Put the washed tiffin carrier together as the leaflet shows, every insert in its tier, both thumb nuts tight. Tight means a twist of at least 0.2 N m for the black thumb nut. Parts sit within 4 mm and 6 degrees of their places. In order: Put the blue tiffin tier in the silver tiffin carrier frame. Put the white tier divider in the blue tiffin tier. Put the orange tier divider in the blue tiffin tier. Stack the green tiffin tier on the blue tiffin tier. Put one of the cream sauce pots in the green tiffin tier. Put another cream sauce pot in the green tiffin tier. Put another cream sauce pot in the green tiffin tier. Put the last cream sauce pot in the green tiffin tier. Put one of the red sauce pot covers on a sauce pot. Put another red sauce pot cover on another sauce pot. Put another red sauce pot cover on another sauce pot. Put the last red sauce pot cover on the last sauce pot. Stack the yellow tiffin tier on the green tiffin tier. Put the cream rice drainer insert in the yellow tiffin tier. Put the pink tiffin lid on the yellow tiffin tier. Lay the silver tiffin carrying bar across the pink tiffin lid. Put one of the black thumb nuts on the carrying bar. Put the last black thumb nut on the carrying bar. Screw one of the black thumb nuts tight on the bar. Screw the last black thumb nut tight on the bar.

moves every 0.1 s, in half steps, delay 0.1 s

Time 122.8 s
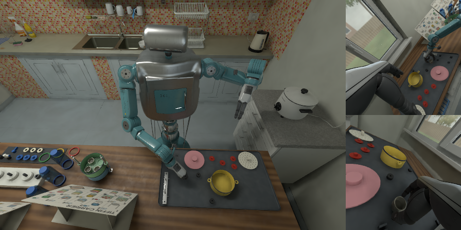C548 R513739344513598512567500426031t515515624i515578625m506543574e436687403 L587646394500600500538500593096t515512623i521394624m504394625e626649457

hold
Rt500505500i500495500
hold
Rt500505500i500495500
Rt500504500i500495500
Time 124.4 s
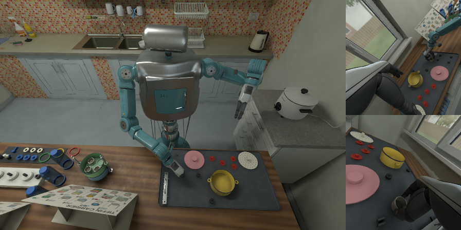C548 R506733345513599511567500426017t515524624i515568625m506543568e426687404 L587646394500600500538500593096t515512623i521394624m504394625e626649457

R399454512m500500497
R399454512
R400454513501498498500m500500497
R400456513
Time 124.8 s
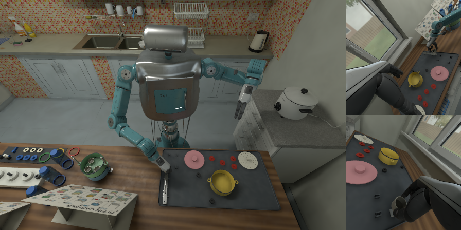C548 R488725347513599511568500427017t515523624i516568625m506544566e411684406 L587646394500600500538500593096t515512623i521394624m504394625e626649457

R399456512502498501500
R401456511m500501499
R401454511502498501500
R400454513
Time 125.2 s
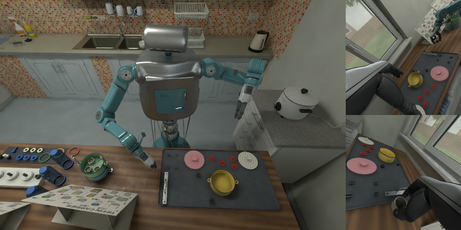C548 R464714350513599512569500427018t515523624i516568625m506544563e389675413 L587646394500600500538500593096t515512623i521394624m504394625e626649457

R399454511500498500500
R401456511
R401456511
R400454513502498501500
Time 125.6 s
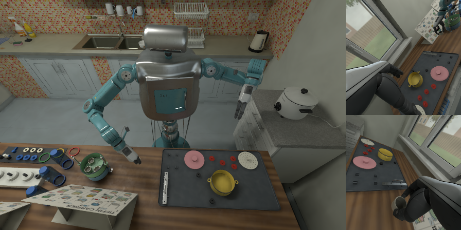C548 R446706352513599511570499428018t515523624i516568625m506544563e377665419 L587646394500600500538500593096t515512623i521394624m504394625e626649457

R399454512
R399456512
R400456513
R407458512e470410533
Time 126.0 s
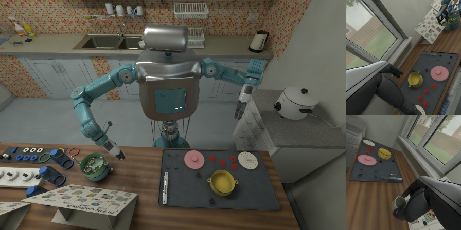C548 R425696355512599512570500429018t515523624i516568625m506544563e365648427 L587646394500600500538500593096t515512623i521394624m504394625e626649457

R422462509500498500500e485454529
R431468509e497506527
R422466509e502534529
R409462513502500501500
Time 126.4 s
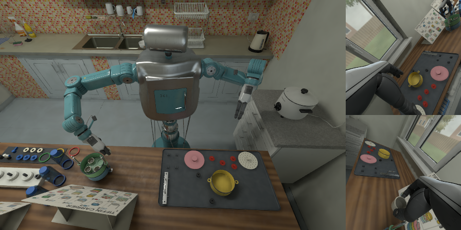C548 R407688357512599512571500430018t515523624i516568625m506544563e361638434 L587646394500600500538500593096t515512623i521394624m504394625e626649457

R407484512
R415522511
R440562507
R472592503501498503500
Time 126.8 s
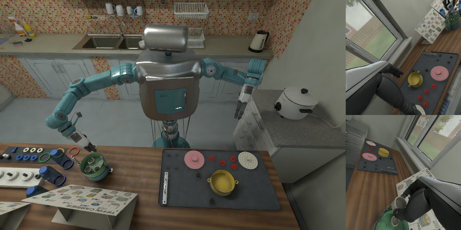C548 R387687359513598512571500430018t515523624i516568625m506544563e363646439 L587646394500600500538500593096t515512623i521394624m504394625e626649457

R493602501
R498602499
R500588500e512530492
R500572500e511526494
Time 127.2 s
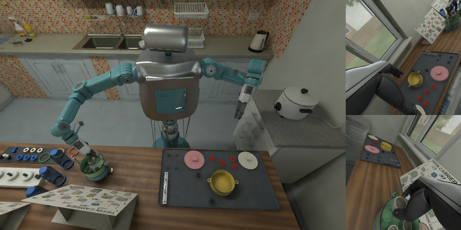C548 R385705360512598513572501430018t515523624i516568625m506544563e364651438 L587646394500600500538500593096t515512623i521394624m504394625e626649457

R500558500
R501550498
R503534499
hold
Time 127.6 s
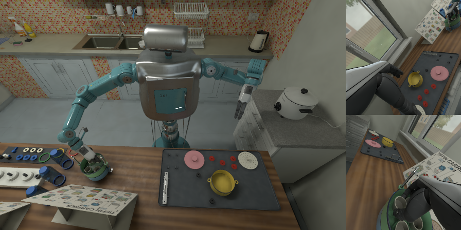C548 R385719360512599513572501430018t515523624i516568625m506544563e367656437 L587646394500600500538500593096t515512623i521394624m504394625e626649457

R499502502t502512497i501489497
hold
hold
R501508498498500499500
